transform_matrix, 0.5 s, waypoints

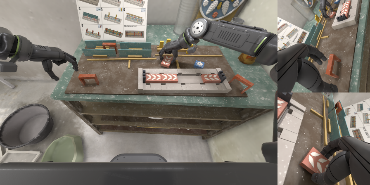R 601 -148 775, 0 0 -100, 42 91 0, 40, tips 13 13 104, 20 65 105, 5 65 105, -8 34 52, -17 33 47. L 413 260 880, 0 0 -100, -71 70 0, 56, tips 13 -5 105, 20 -73 105, 5 -73 105, -8 -34 56, -18 -33 50. Base. Head 0 56. Camera 124 0 1183, 56 0 -83, 0 -100 0
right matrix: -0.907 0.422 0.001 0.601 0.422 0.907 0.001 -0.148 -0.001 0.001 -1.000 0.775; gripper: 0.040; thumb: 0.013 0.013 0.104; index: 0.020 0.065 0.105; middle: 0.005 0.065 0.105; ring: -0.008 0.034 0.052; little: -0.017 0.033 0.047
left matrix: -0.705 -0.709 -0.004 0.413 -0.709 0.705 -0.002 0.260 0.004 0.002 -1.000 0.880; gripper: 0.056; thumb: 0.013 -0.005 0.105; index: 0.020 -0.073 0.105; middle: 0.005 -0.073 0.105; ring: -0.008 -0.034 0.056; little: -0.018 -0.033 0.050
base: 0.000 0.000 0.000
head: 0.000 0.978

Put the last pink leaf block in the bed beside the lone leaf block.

right matrix: -0.754 0.657 0.000 0.570 0.657 0.754 -0.003 -0.174 -0.002 -0.002 -1.000 0.810; gripper: 0.025; thumb: 0.014 0.025 0.103; index: 0.019 0.059 0.105; middle: 0.005 0.058 0.104; ring: -0.008 0.034 0.050; little: -0.017 0.034 0.044
left matrix: -0.704 -0.711 -0.007 0.412 -0.711 0.704 -0.002 0.261 0.007 0.003 -1.000 0.880; index: 0.020 -0.074 0.105; little: -0.017 -0.033 0.049
